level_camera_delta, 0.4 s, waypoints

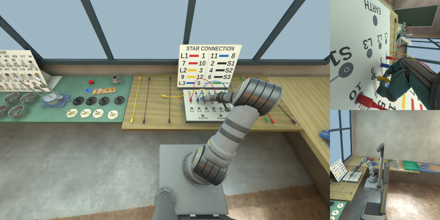R 278 602 488, 0 72 70, -100 0 0, 2, tips 14 28 90, 15 47 92, 5 38 52. Base. Head 0 57. Camera 665, 0 84 54, 100 0 0

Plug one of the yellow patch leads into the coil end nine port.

R501502498505500503498t501507497i502492495m500500500 B500500500 E499500
